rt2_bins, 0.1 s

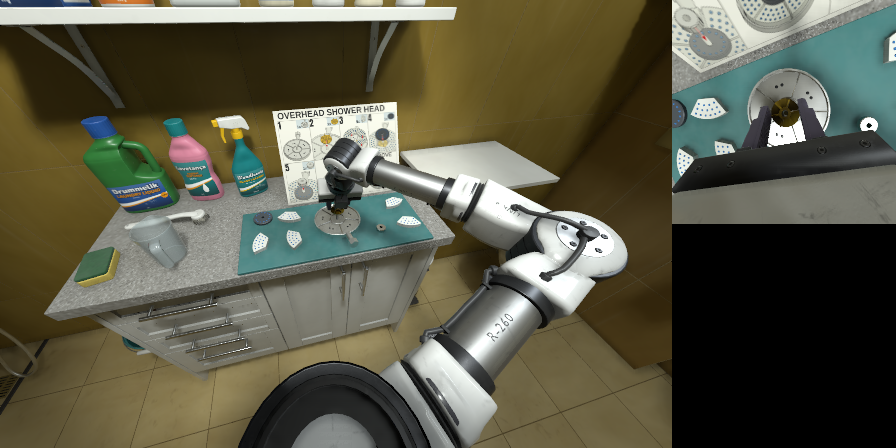R 768 -12 78, 44 5 -90, 10 -100 0, 38. Camera 252 -1 501, 72 -1 -70, -1 -100 0

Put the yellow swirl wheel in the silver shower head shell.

0 128 127 124 130 126 130 180
